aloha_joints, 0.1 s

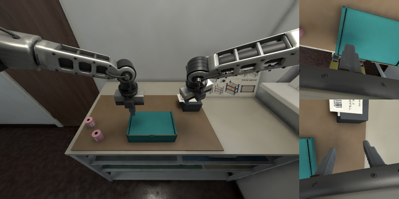R joints 118 34 -127 112 -101 75 -120, 471 -210 203, 33 -32 -89, 21 -89 40, 58. L joints 107 25 -116 103 -78 68 -107, 419 77 168, 1 -1 -100, 1 -100 1, 0. Torso joints 479. Base. Head 0 43. Camera 122 0 528, 73 0 -68, 0 -100 0
[1.872, 0.429, -2.029, 1.796, -1.366, 1.192, -1.869, 0.00, 2.055, 0.595, -2.216, 1.955, -1.764, 1.317, -2.093, 0.53, 0.479, 0.000, 0.000, 0.000, 0.001, 0.752]

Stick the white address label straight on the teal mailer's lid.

[1.872, 0.432, -2.027, 1.795, -1.364, 1.192, -1.875, 0.00, 1.922, 0.490, -2.215, 1.789, -1.939, 1.367, -2.107, 0.53, 0.480, 0.000, 0.000, 0.000, 0.001, 0.751]
